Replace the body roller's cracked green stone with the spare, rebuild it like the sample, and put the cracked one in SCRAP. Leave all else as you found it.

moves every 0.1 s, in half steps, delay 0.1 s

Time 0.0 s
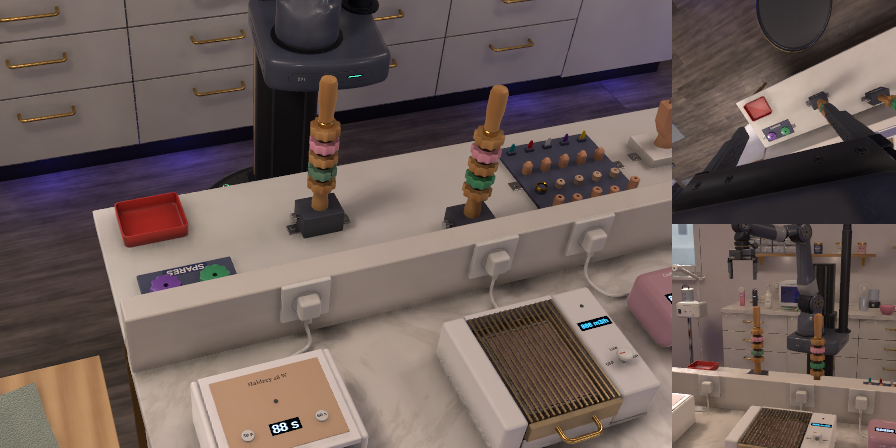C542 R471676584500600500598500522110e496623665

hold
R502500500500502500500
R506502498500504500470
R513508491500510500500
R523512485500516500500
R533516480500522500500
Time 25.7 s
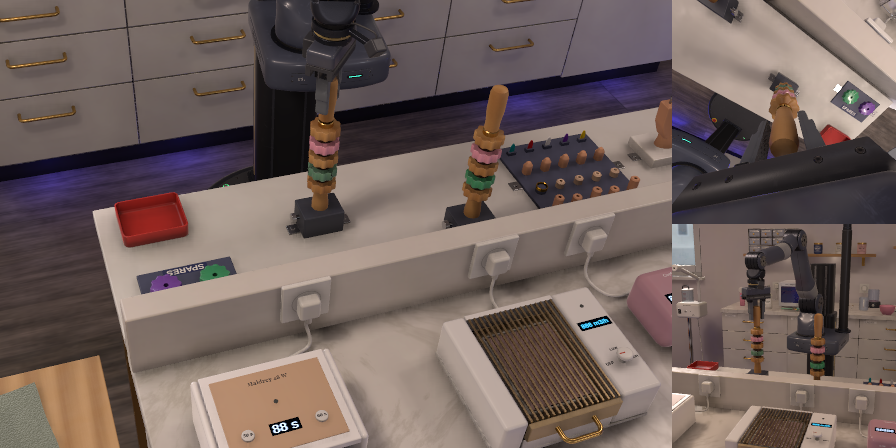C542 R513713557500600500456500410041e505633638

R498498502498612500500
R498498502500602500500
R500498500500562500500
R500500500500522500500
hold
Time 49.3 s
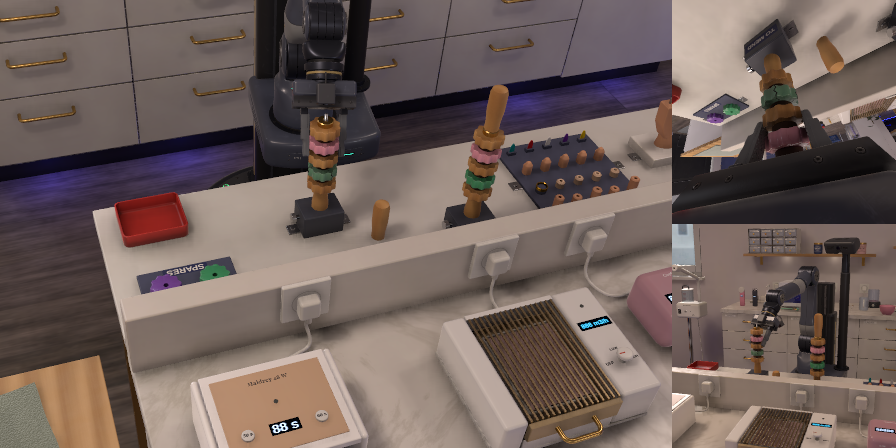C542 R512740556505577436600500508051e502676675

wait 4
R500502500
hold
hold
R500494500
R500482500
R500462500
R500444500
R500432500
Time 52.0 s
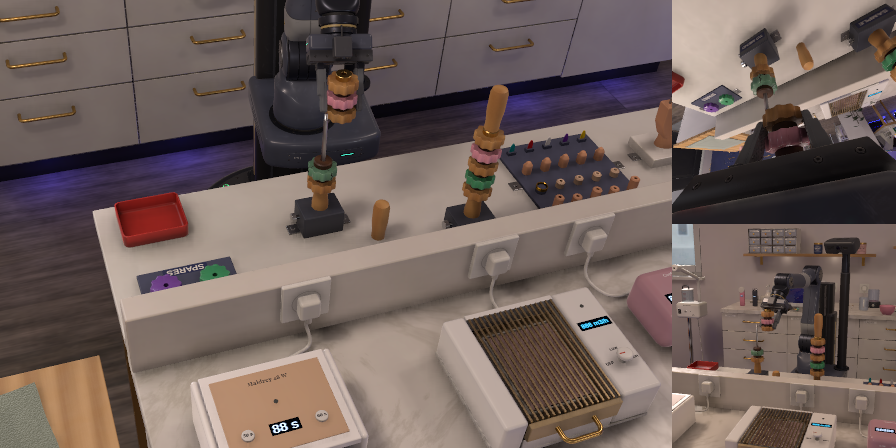C542 R520725567510577437599500515051e501676687

R545596519500488500500
R545596519500488500500
R545596519500486498500
R543594519500486498500
R539592518500490500500
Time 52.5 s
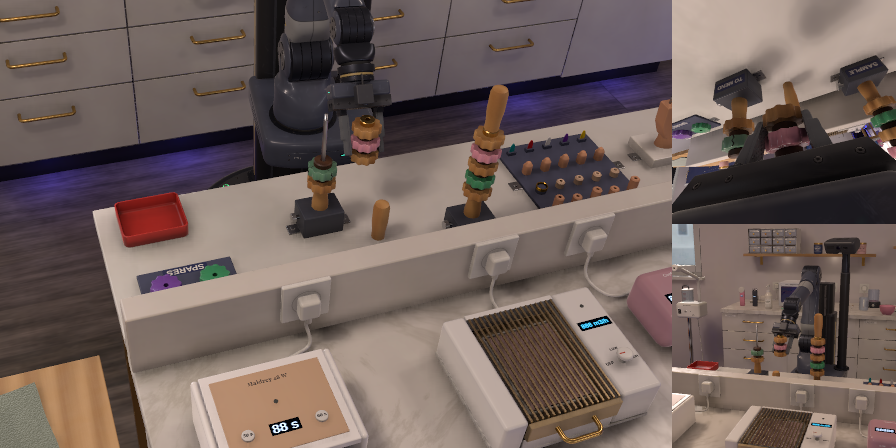C542 R533752572517577438596500527051e502676684

R533588516500492500500
R521578511500494500500
R510564505500496500500
R504546504
R500528502
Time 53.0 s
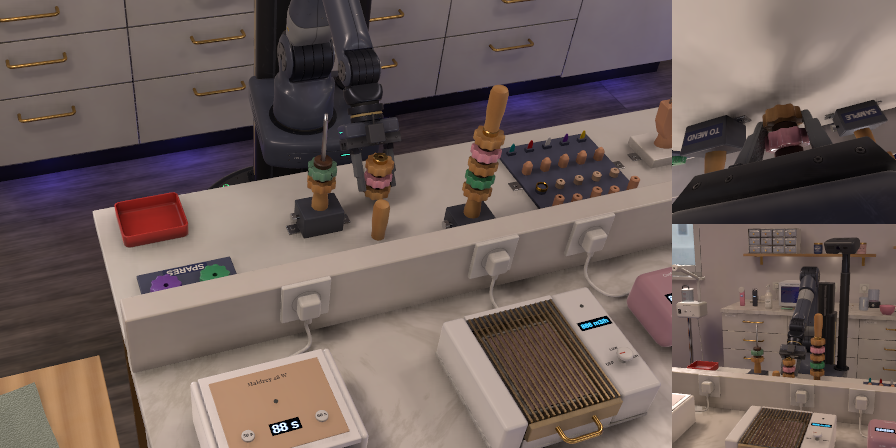C542 R541775575521577439594500533051e506676672

R498518502
R498512500
R498506500
hold
hold
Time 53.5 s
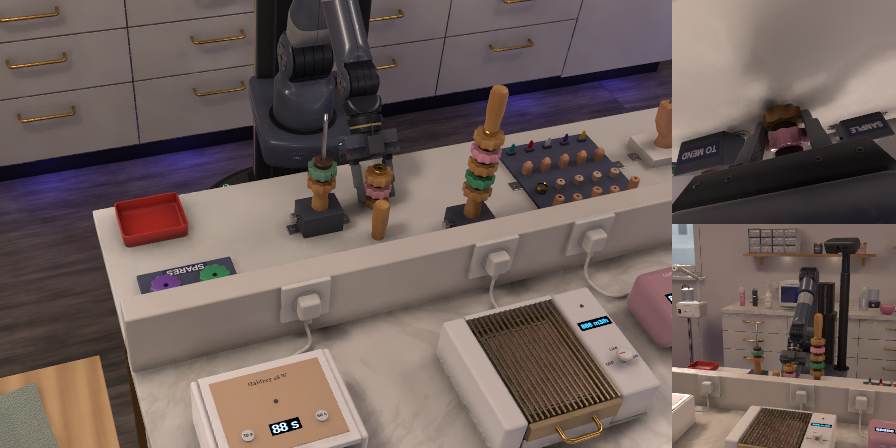C542 R541780575521576439594500533051e507677668

R498502500500500500521
hold
hold
hold
hold
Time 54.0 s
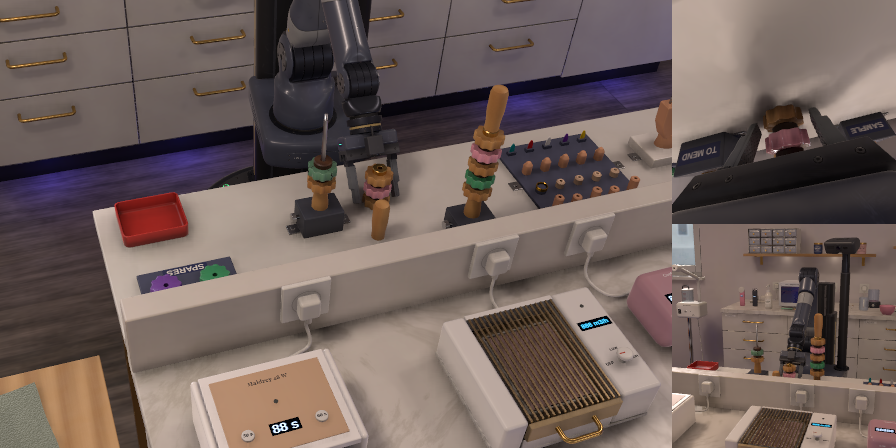C542 R541780575521576439594500533072e507677668

hold
R498496506
R495490514
R490478529
R481464545
R471452548500504500500
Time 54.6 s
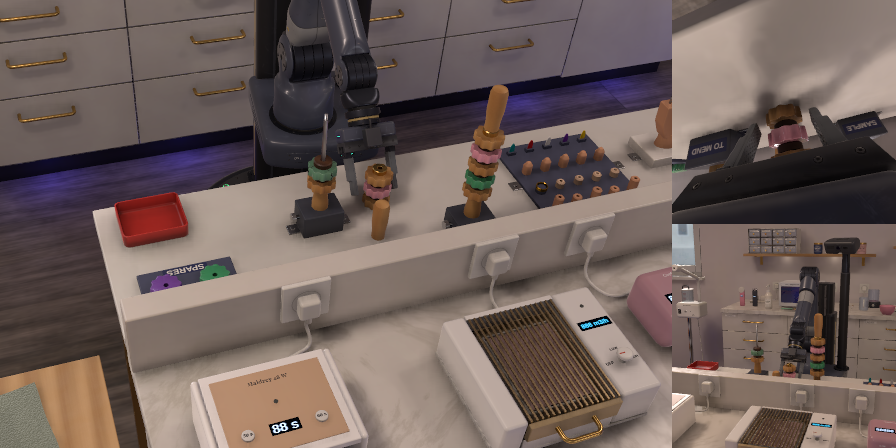C542 R539777579521576439594500533072e506676673

R464444538500506500500
R457440515500510500500
R451440489502514500500
R448440463502516500500
R444438441500518500500
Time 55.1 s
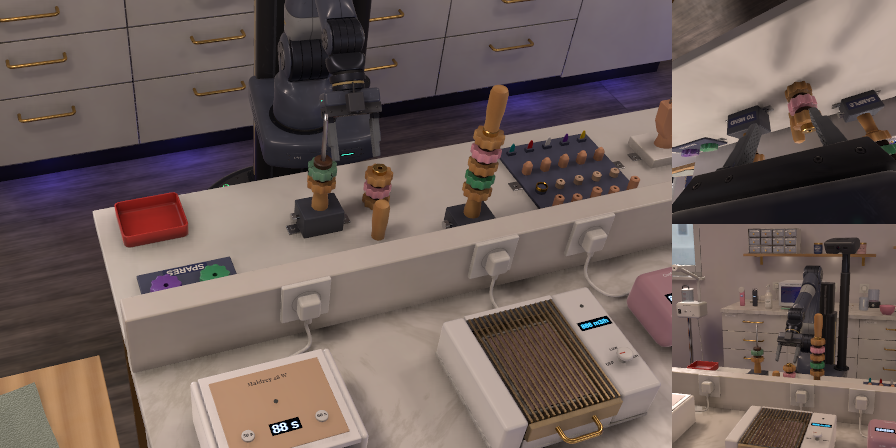C542 R528761584516577438597500525072e500676691

R444440431500518500500
R446444431500516500500
R452452435498514500500
R465468444498512502500
R479484453
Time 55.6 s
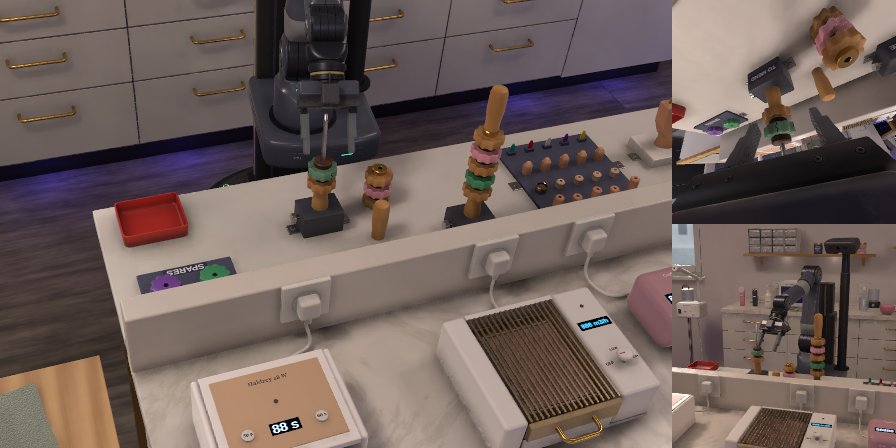C542 R514746566507576436599499511072e502676684

R490500461500504500500
R496508466
R500512472
R501508482
hold
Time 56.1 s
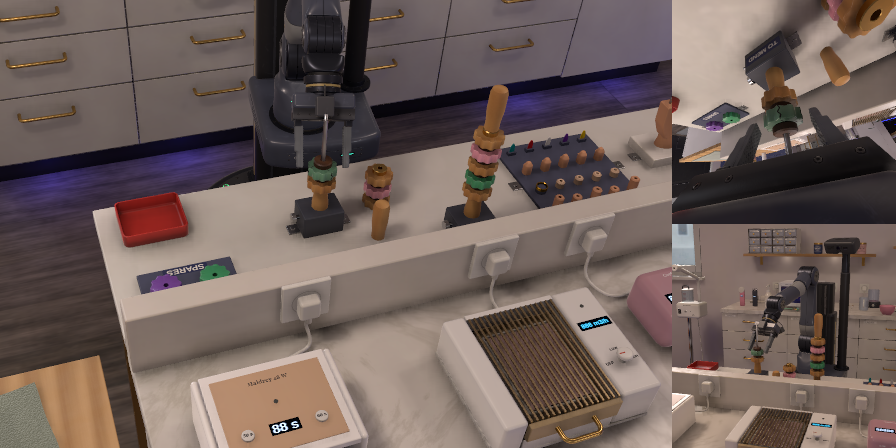C542 R513747556505577436600500508072e502676674

hold
R500500500
hold
R500498500500500500460
R498498500500500500460
R498500500500500500460
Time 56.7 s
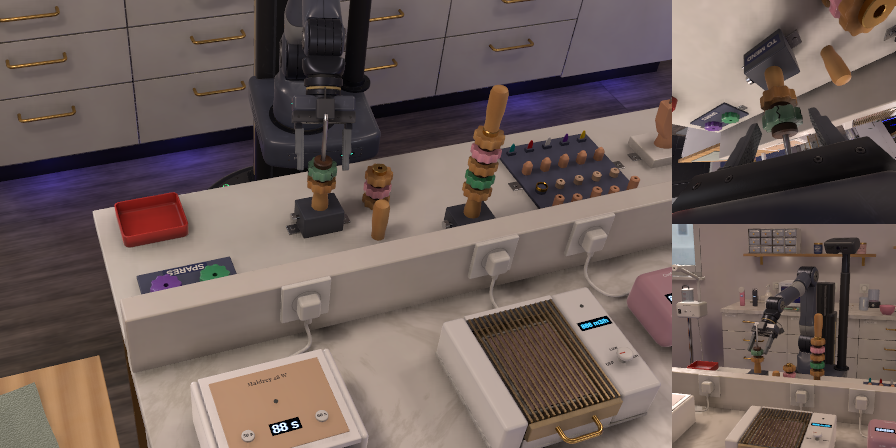C542 R513747556505577436600500508066e503676673

R500500502500500500460
R500500502500500500490
R500500500500500500490
R500500500500500500490
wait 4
R498490500
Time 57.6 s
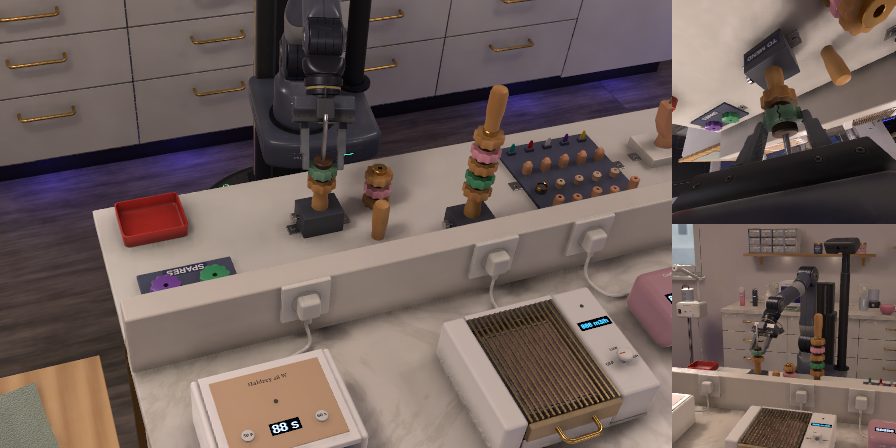C542 R513747556505577436600500508051e503676673

R498480500
R498460502
R500444502
R500432502
R498426500
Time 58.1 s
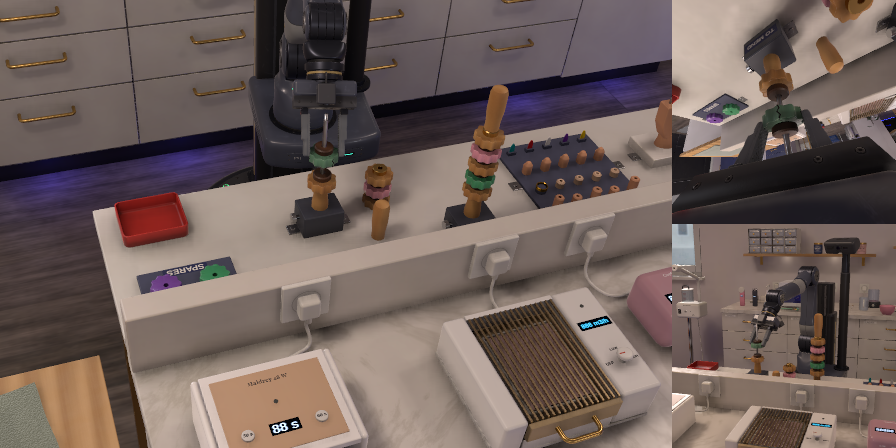C542 R513738556505577436600500508051e502676675

R498422500
R498420502
R498422502
R498426500
R496440500
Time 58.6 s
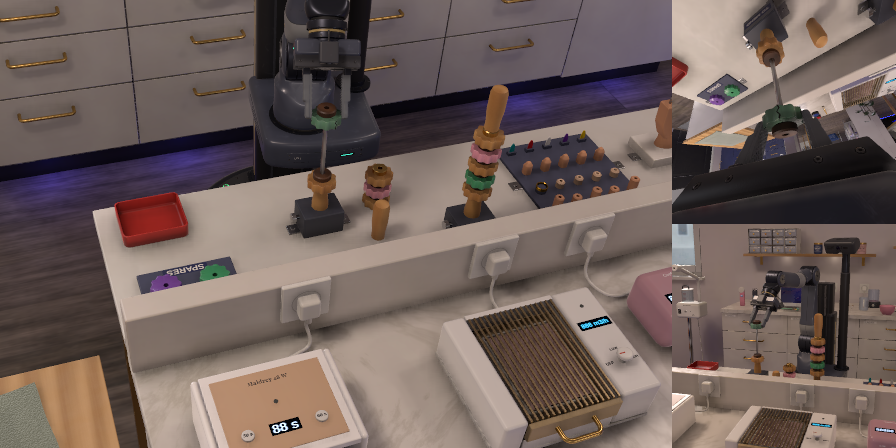C542 R513717556505577436600500508051e502676678

R490458497500502500500
R480482493500506500500
R467504490498508500500
R451526483498510500500
R437546478500514500500
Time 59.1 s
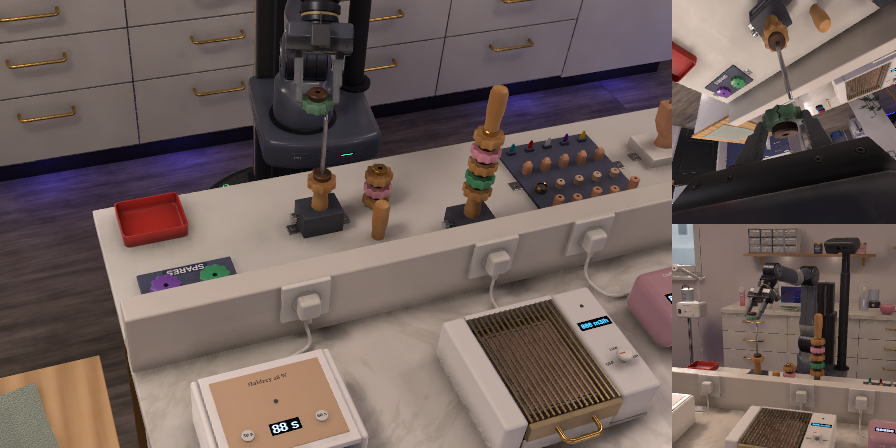C542 R507711554503576435600500504051e502676676

R424560475500516500500
R418564473500518500500
R416566473500518500500
R420568475500516500500
R431574478500514500500
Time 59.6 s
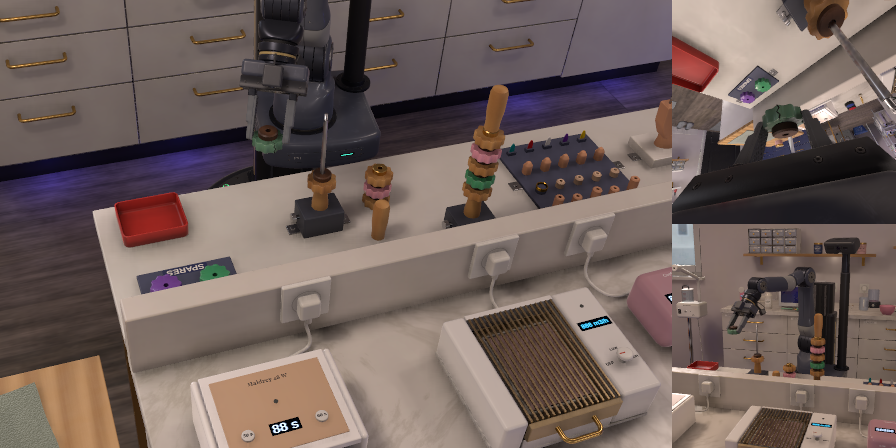C542 R486728546493577436599500488051e500677668

R445578483500510500500
R459578488498508502500
R473576492
R486578495500502500500
R494578498
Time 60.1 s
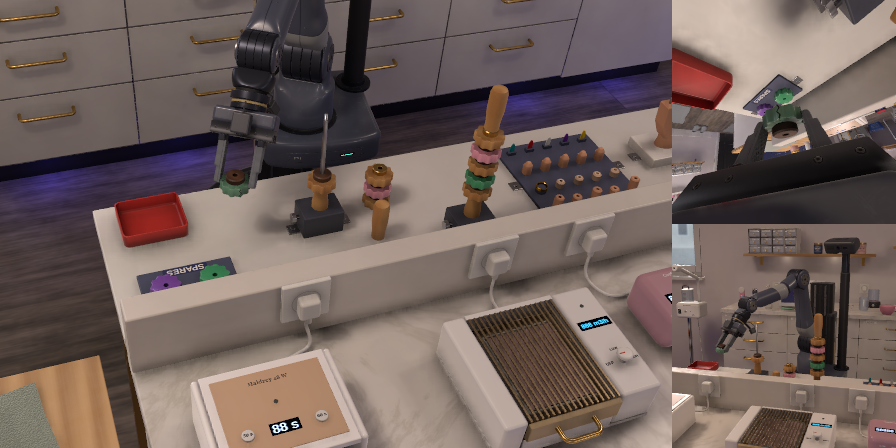C542 R474750542488576436598500481051e497679659

R498580502
R500580502
R500578502
R500570502
R500552502
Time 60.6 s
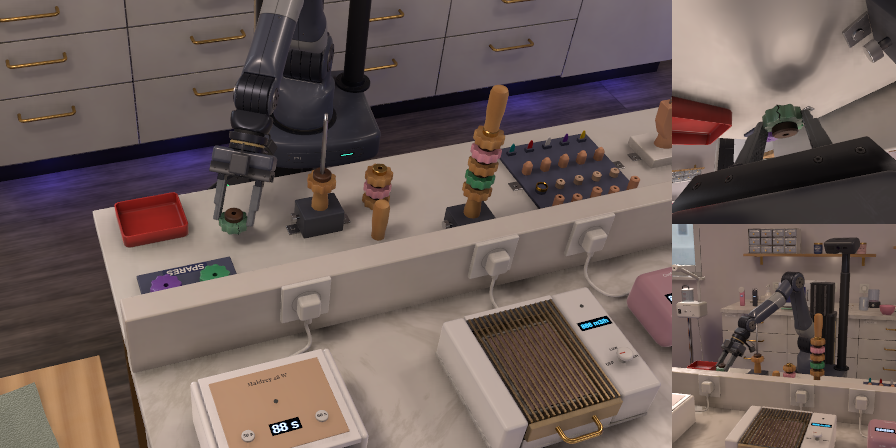C542 R473772542487576437598500481051e495682650

R500534502
R500522502
R500514500
R500506500
hold
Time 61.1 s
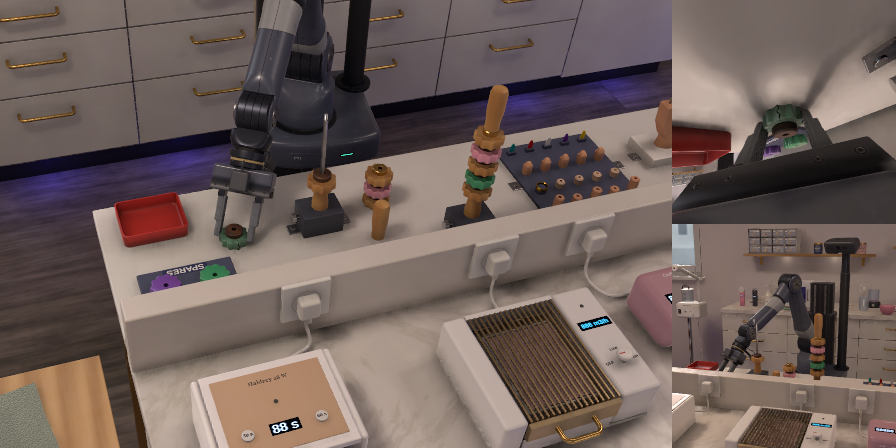C542 R473780542487576437598500480051e494684645

hold
R500502502500500500510
hold
hold
hold
R500494500
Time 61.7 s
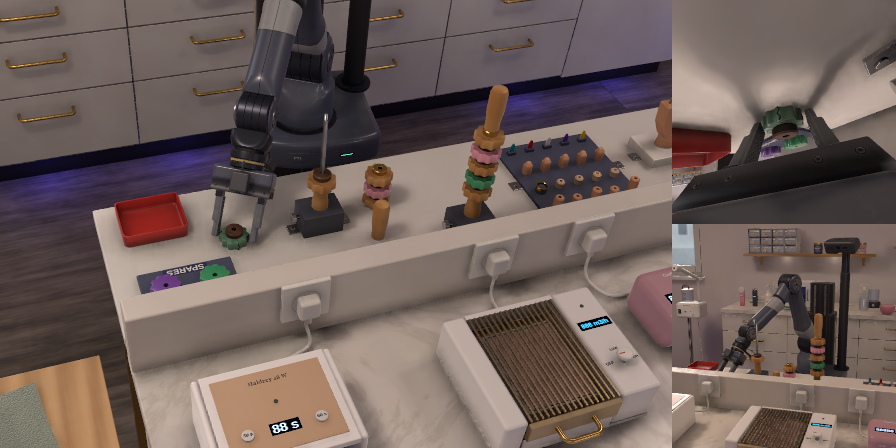C542 R473780542487576437598500480061e494685645

R500484500
R500478500
R500476498
R500482498
hold
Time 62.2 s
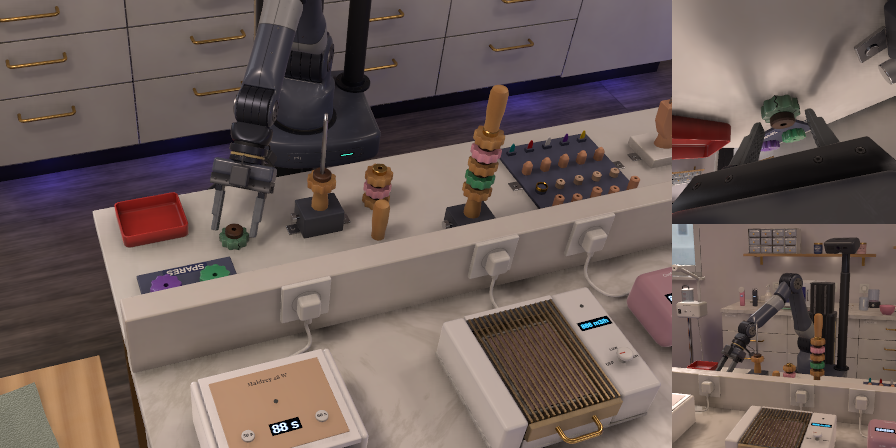C542 R473776541487576437598500480061e494684647

hold
R498498502500500500460
R498498502500500500460
R500500500500500500460
R500500500500500500460
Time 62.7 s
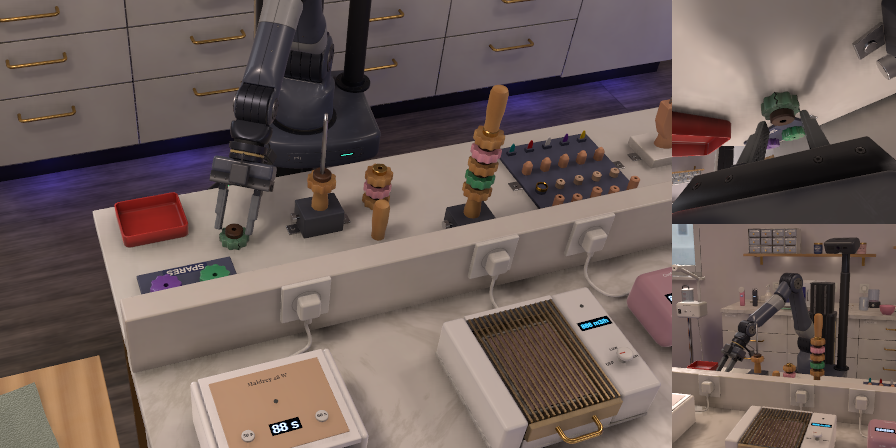C542 R473775542487576437598500481042e494683648

R500500502500500500462
R500498502
hold
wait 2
R500488500
R498478498
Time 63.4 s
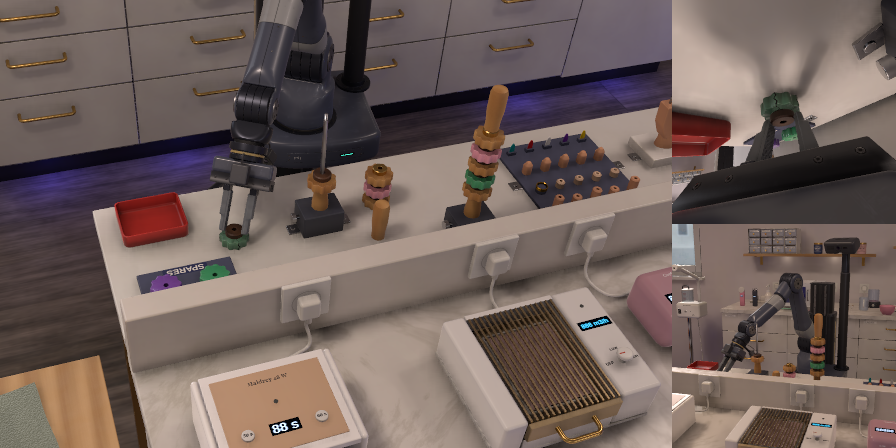C542 R473775542487577437598500481031e494683647

R497468490
R495468478
R492478460
R489492445
R486498433
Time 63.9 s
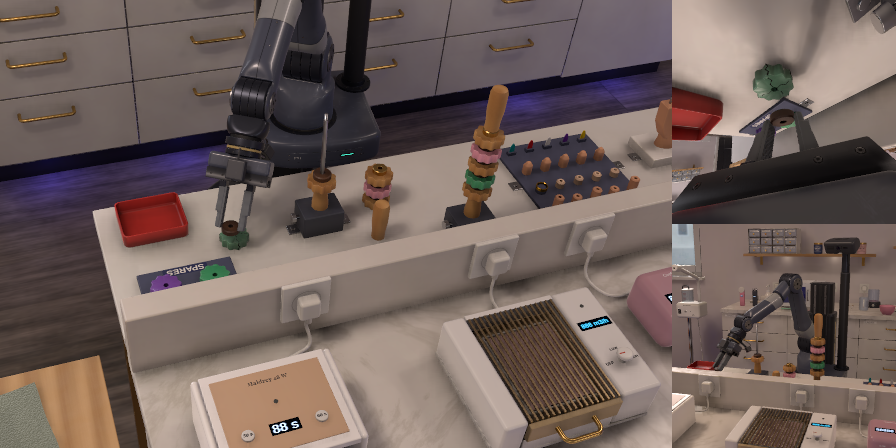C542 R472769535488577437598500481031e494684646

R484502427
R484502427
R486502433
R491500452
R494500472
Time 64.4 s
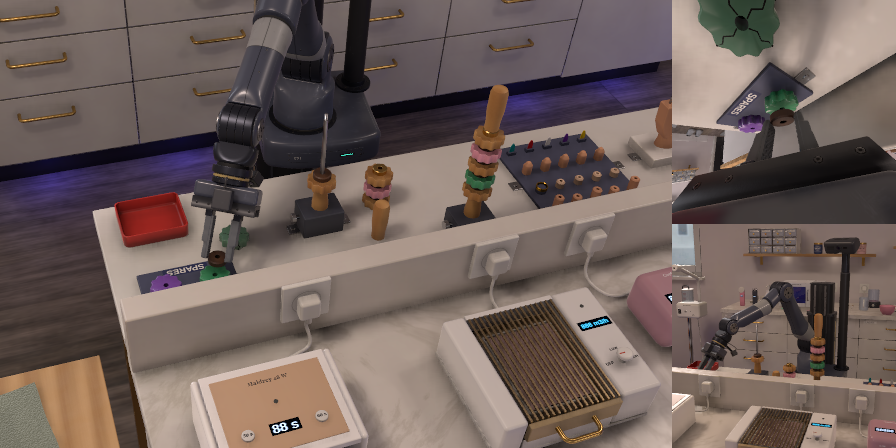C542 R468769516488577437598500481031e491693631

R497498488
hold
hold
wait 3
R500496502
hold
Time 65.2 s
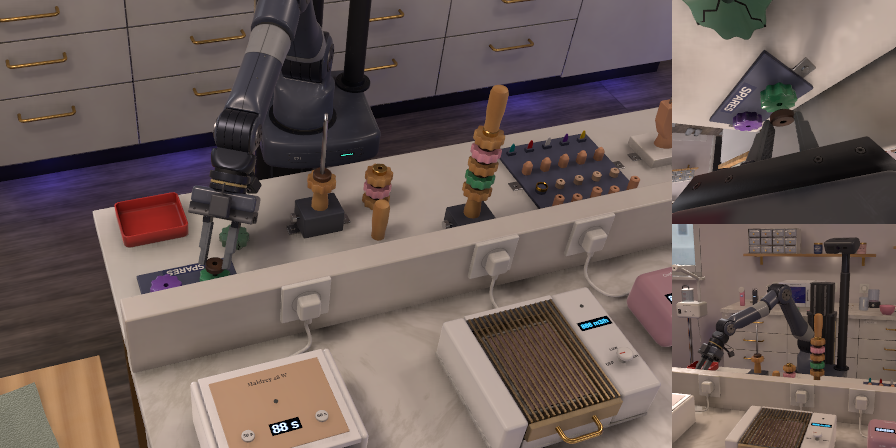C542 R468769513488577437598500481031e490695628

hold
hold
R498506502
R498512502
R500514502
R500512502
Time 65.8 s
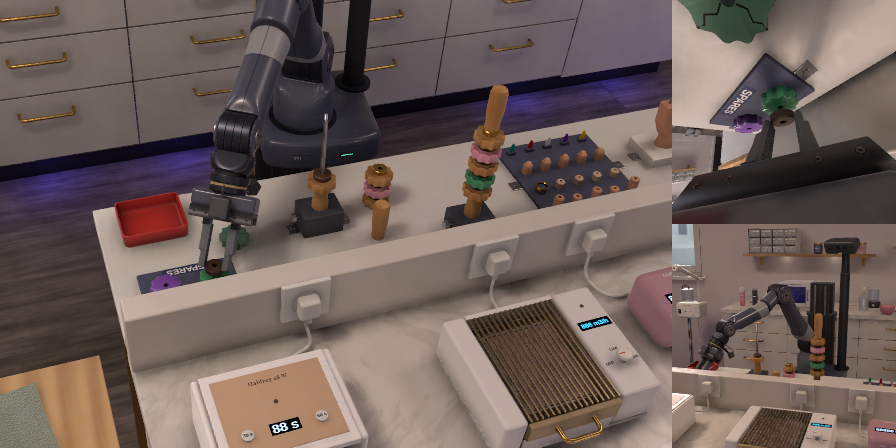C542 R468771513488576437598500481031e490696628

R500512502
R500510502
hold
hold
R500500502
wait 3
R498496500
R498494500
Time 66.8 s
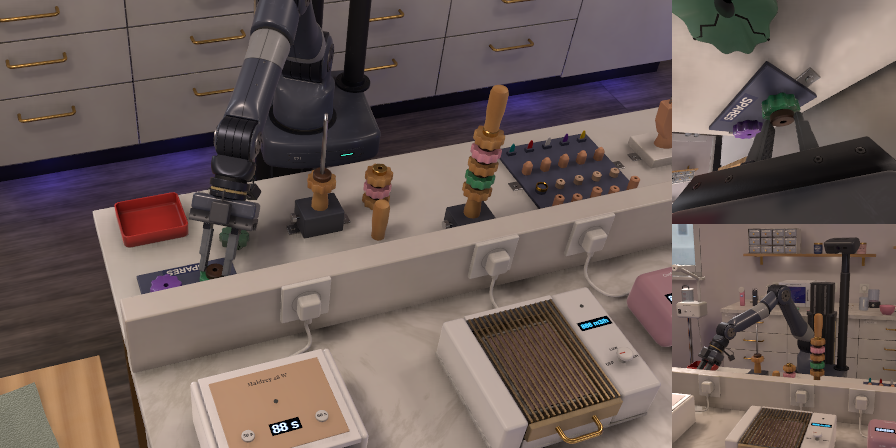C542 R468774513488576437598500481031e490696627

hold
hold
R500500500
R500504500
hold
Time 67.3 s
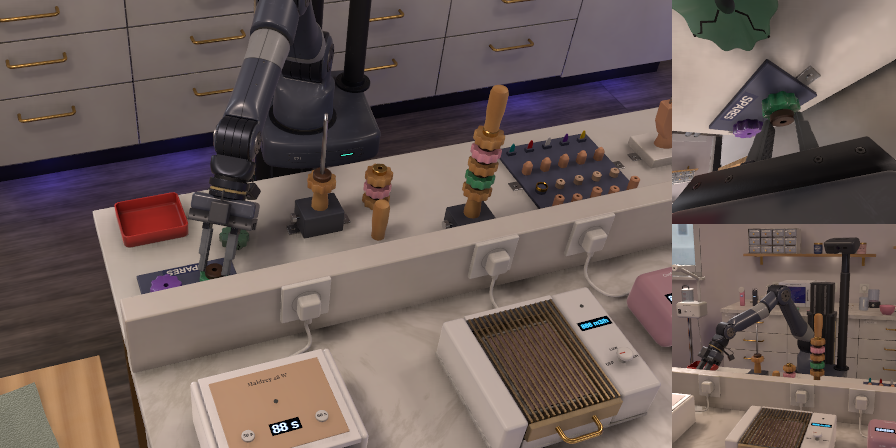C542 R467773513488577437598500481031e490696627

hold
R500500502500502500537
hold
R500500502500500500500
hold
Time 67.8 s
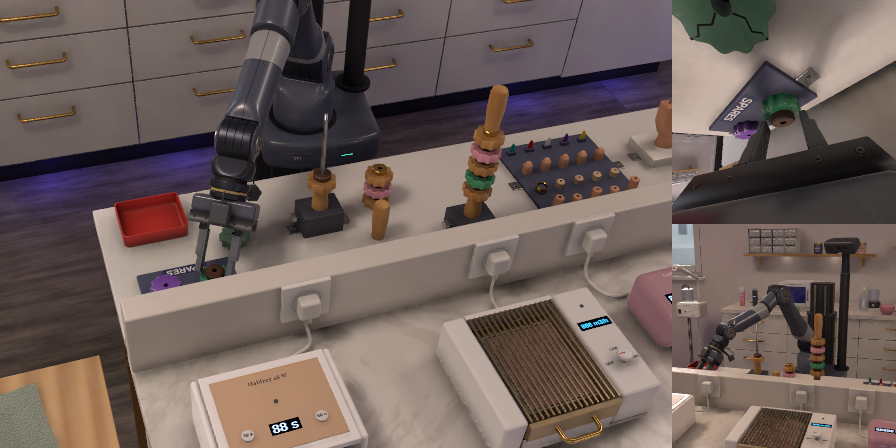C542 R467774513487576437598500480048e490697627

hold
hold
hold
R500504502
R500512502
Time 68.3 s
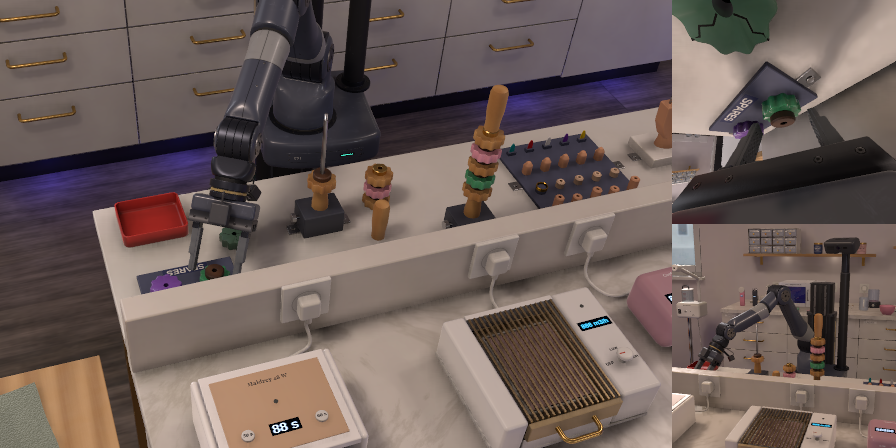C542 R467774513487577437598500480068e490697627

R500516502
R500514502
R500508502
hold
hold
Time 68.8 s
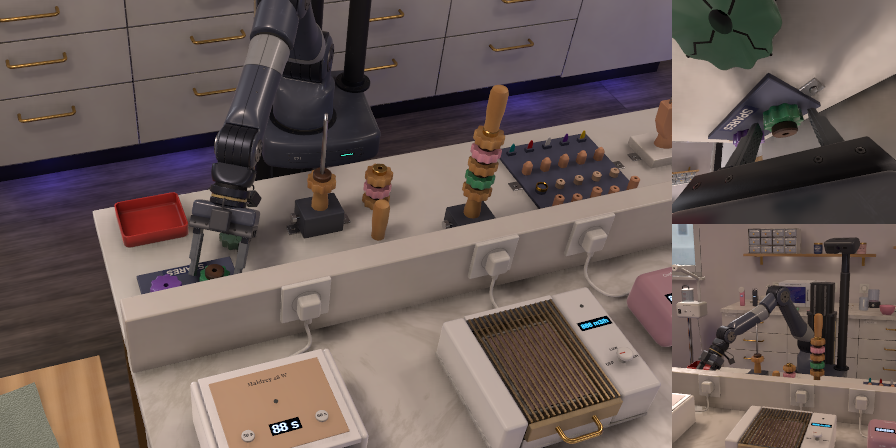C542 R468778513487577437598500480068e490698626

R500498502500500500460
R500498502500500500460
R500498502500500500460
R500498502500500500460
R500498502500500500490
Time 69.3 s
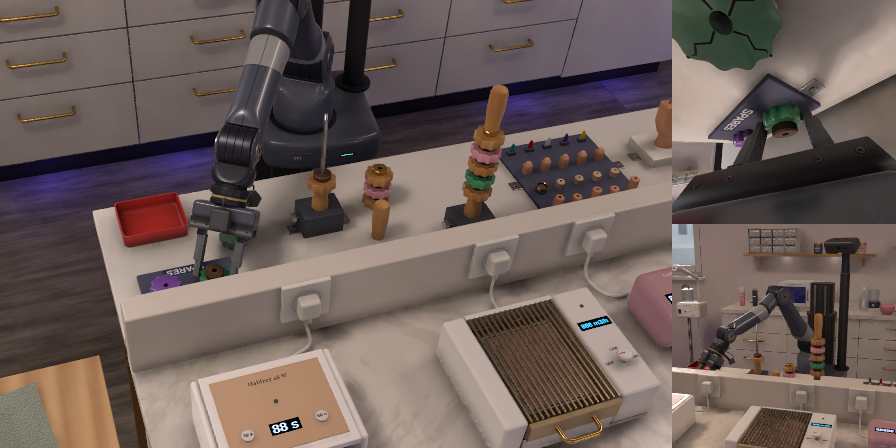C542 R468778513487577437598500480053e490697626

R500498502500500500490
R500498502500500500490
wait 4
R500490500
R500482500
R500470500
R500462502
R500448504
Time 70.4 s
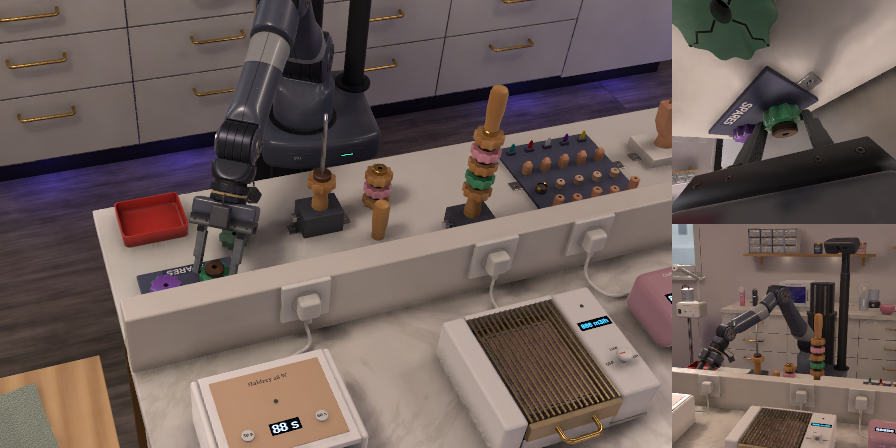C542 R468774513487577437598500480053e490697627

R500434508
R503418516
R505408524
R514406531500498500500
R522408539
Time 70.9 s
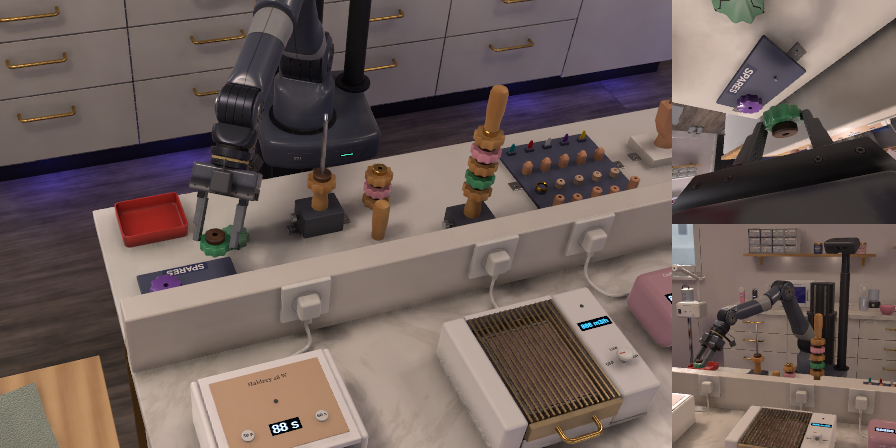C542 R468756516487577437598500480053e492691634

R535412546500496500500
R545420551500492500500
R555430553500490500500
R563436554500490500500
R567440554500490500500
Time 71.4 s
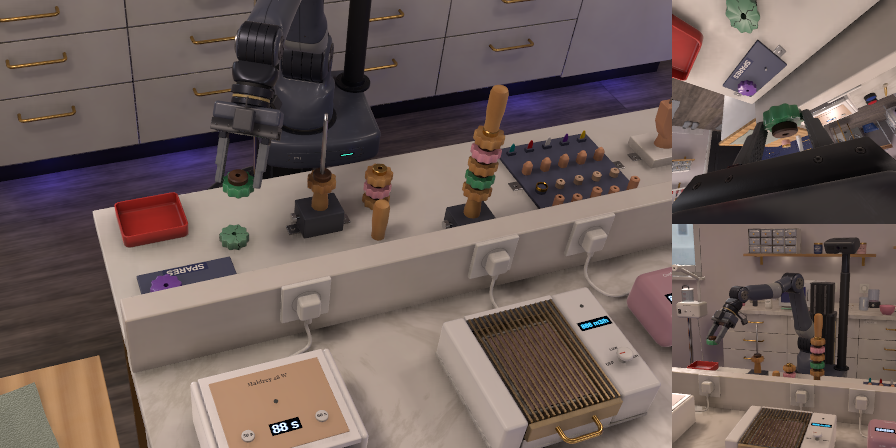C542 R479733528491577436599500486053e496683649

R568440556500488500500
R568442556500488500500
R565442554500488498500
R563444552500486498500
R559448548500486500500
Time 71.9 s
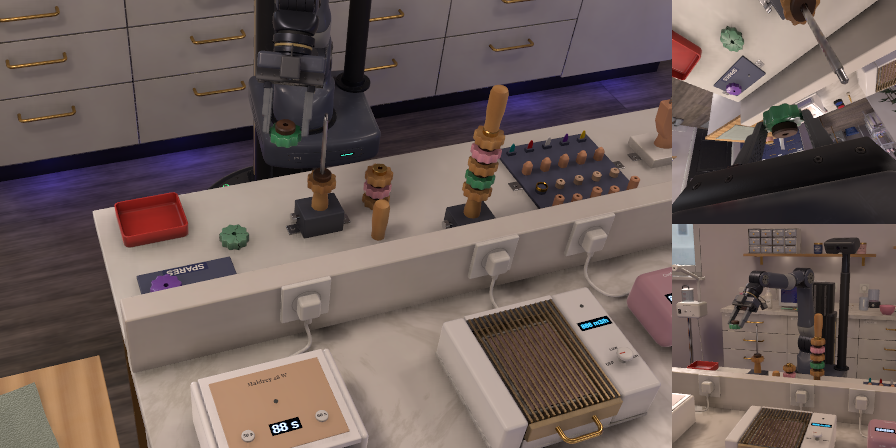C542 R497717543497576435600500496053e501677666

R551456541500488500500
R542466533500490500500
R532480526500492500500
R521494519
R513510513500498498500
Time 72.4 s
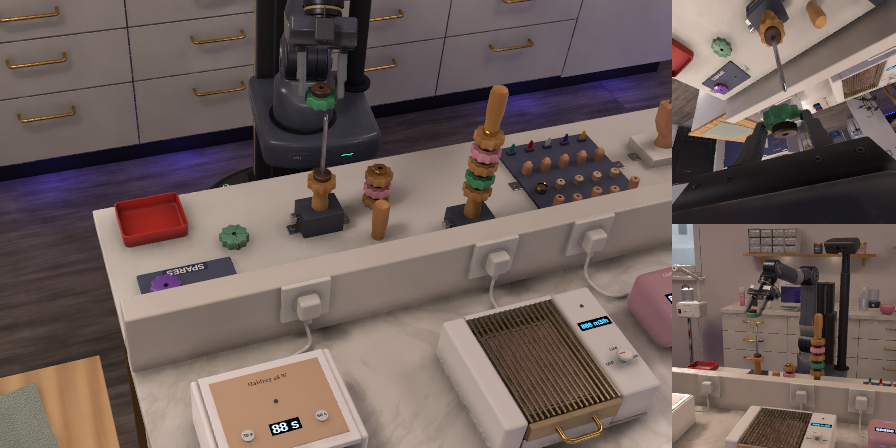C542 R510707554504576435600500507053e502676675

R508522507500498500500
R504522504500498500500
R500516502
R498508500
hold
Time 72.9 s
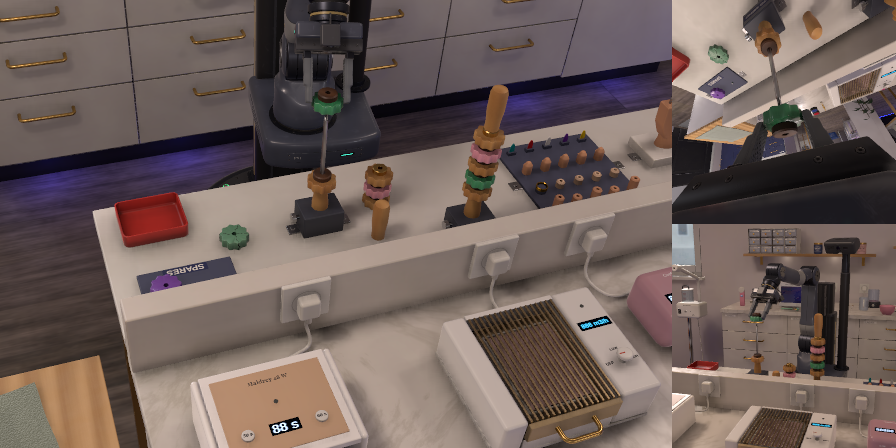C542 R513711556505576436600500508053e502676677

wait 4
R498500500
hold
hold
hold
R500506502
R500512502
R500520502
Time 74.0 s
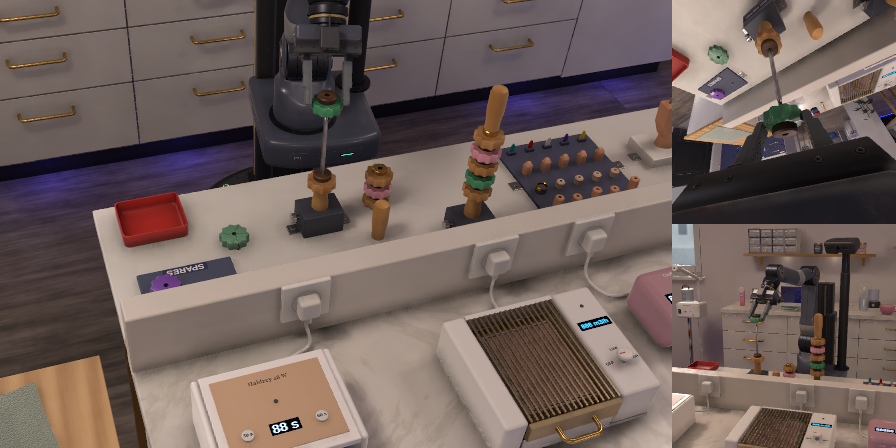C542 R513713556505576436600500508053e502676677

R500526502
R500524502
R500516500
hold
hold
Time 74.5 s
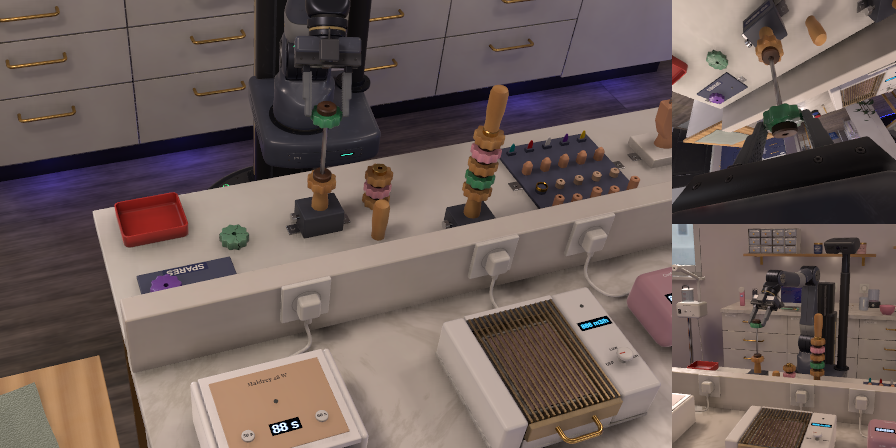C542 R513718556505576435600500508053e502676678

R498498502
hold
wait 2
R500508502
R500520502
R500538502
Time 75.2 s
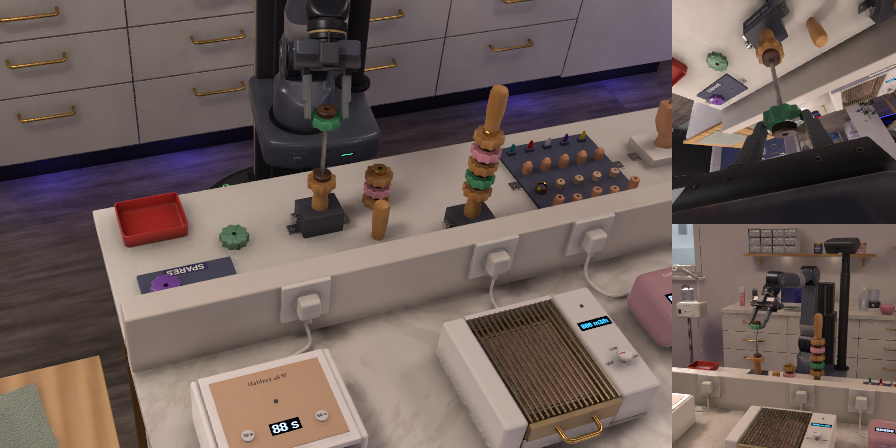C542 R513720556505576435600500508053e502676678

R500554502
R500560502502498500500
R500560502
R500560502
R500560502
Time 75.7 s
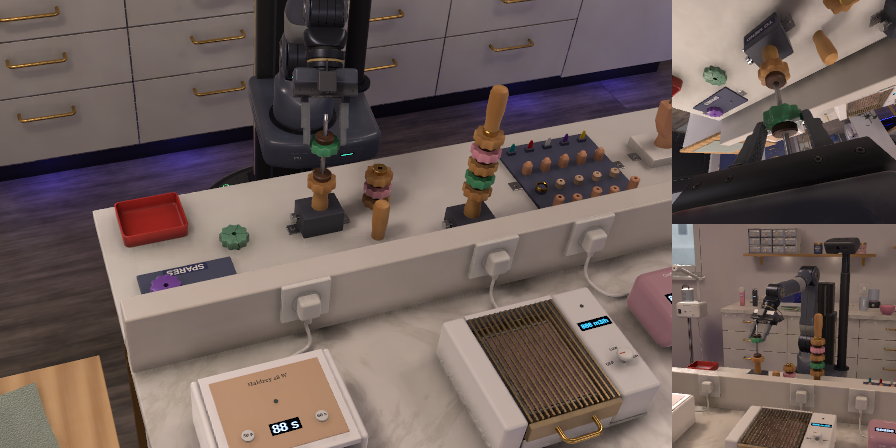C542 R513735556505576436600500509053e502676677

R500552502
R500540502
R500526502
R500516502
R500508502
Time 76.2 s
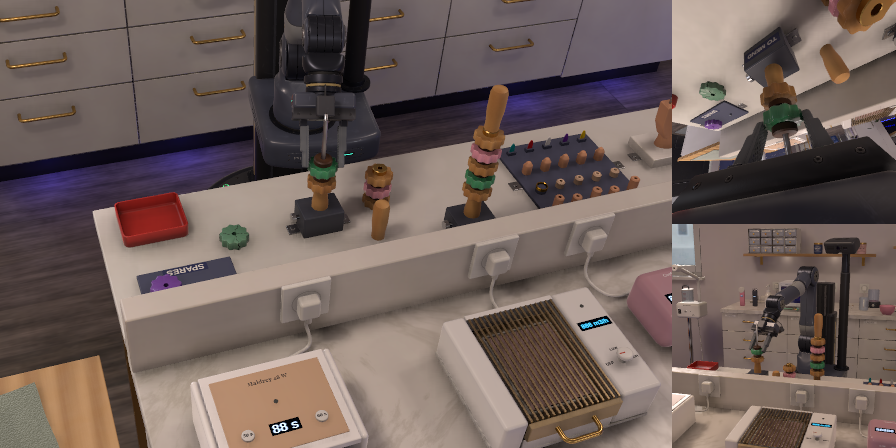C542 R513746556505577436600500509053e502676674

hold
hold
R500498502500500500519
hold
hold
